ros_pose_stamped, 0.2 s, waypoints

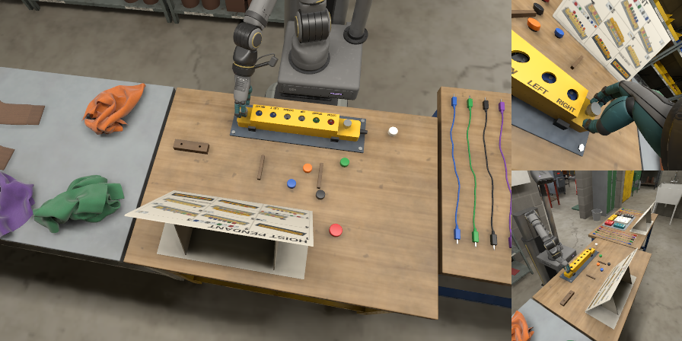R 367 -171 68, 1 0 -100, 98 -18 1, 31, tips 13 21 104, 21 63 106, 6 66 107. Base. Camera 955 25 1035, -37 -12 -92, -16 98 -7
pose: {position: {x: 0.3674, y: -0.1713, z: 0.0678}, orientation: {x: 0.770, y: 0.638, z: 0.004, w: 0.001}}
gripper: {position: 0.0309}
thumb: {thumb_x: 0.0132, thumb_y: 0.0208, thumb_z: 0.1042}
index: {index_x: 0.0213, index_y: 0.0629, index_z: 0.1058}
middle: {middle_x: 0.0061, middle_y: 0.0656, middle_z: 0.1068}
base: {forward: 0.0000, left: 0.0000, turn_left: 0.000}

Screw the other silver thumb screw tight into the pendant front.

pose: {position: {x: 0.3705, y: -0.1827, z: 0.0666}, orientation: {x: 0.771, y: 0.637, z: 0.001, w: -0.001}}
gripper: {position: 0.0243}
thumb: {thumb_x: 0.0127, thumb_y: 0.0202, thumb_z: 0.1041}
index: {index_x: 0.0197, index_y: 0.0578, index_z: 0.1053}
middle: {middle_x: 0.0051, middle_y: 0.0559, middle_z: 0.1042}
base: {forward: -0.0001, left: 0.0000, turn_left: 0.000}
